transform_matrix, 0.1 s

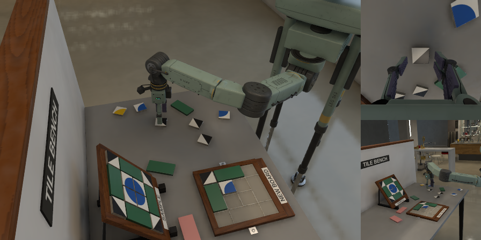R 642 -404 50, 0 0 -100, -82 -57 0, 63. Base. Camera 1327 211 885, -58 -44 -69, -60 80 0
matrix: 0.565 -0.825 0.003 0.642 -0.825 -0.565 0.000 -0.404 0.002 -0.003 -1.000 0.050; gripper: 0.063
base: 0.000 0.000 0.000

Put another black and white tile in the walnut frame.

matrix: 0.565 -0.825 0.002 0.643 -0.825 -0.565 0.000 -0.403 0.001 -0.002 -1.000 0.031; gripper: 0.056
